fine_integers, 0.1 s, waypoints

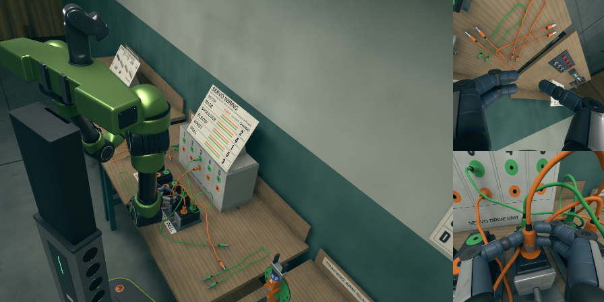R 450 -19 109, 86 -50 -12, -50 -87 5, 11, tips 0 -13 127, 12 15 130, -12 15 130. L 572 422 344, 33 41 -85, -37 88 29, 30, tips 0 24 129, 12 -23 131, -12 -23 131. Base. Camera -517 -889 1359, 69 43 -59, 59 -80 11
45039,-1942,10937,20453,-5000,17872,1126,0,-1331,12700,1152,1487,13031,-1151,1525,13018,57170,42173,34396,-4273,26503,5178,2964,0,2386,12927,1152,-2259,13053,-1152,-2317,13079,0,0,0

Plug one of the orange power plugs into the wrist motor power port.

45054,-1957,10729,20531,-5074,17847,0,0,169,11700,1151,-13,12131,-1151,124,12319,57207,42188,34367,-4156,26564,5157,3003,0,2382,12933,1152,-2285,13065,-1152,-2330,13089,-23,8,2
